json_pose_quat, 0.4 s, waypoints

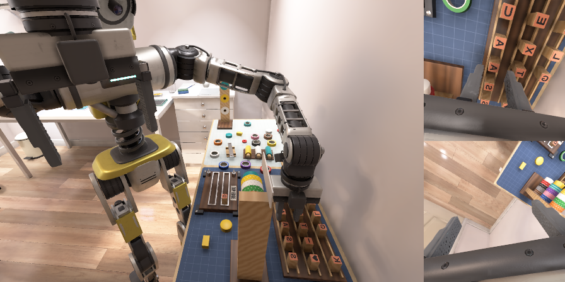R 387 -115 410, 0 0 -100, 0 100 0, 110. L 495 211 82, 0 0 -100, 71 70 0, 34. Base. Camera 650 -143 526, -69 52 -51, 63 78 -5
{"right": {"position": [0.387, -0.115, 0.410], "rotation": [0.000, 0.000, -1.000, 0.000], "gripper": 0.110}, "left": {"position": [0.495, 0.211, 0.082], "rotation": [0.000, 0.387, 0.922, 0.000], "gripper": 0.034}, "base": [0.000, 0.000, 0.000]}

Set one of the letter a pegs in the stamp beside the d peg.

{"left": {"position": [0.495, 0.211, 0.042], "rotation": [0.000, 0.386, 0.922, 0.000]}}
